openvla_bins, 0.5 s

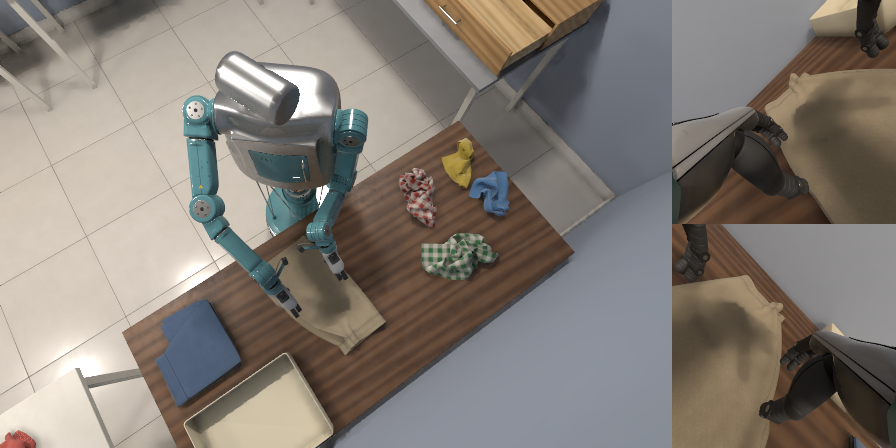R -169 294 1378, 0 31 95, 61 76 -25, 65, tips 15 7 124, 21 87 126, 4 87 125. L -6 173 1416, 1 30 95, -59 -76 25, 64, tips 15 -7 125, 21 -87 125, 4 -86 125. Base. Camera 1487, 0 -29 -96

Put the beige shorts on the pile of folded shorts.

130 136 156 128 128 130 173 128 128 128 128 128 128 128 128 128 128 138 155 128 128 126 172 128 128 128 128 128 128 128 128 128 128 128 128
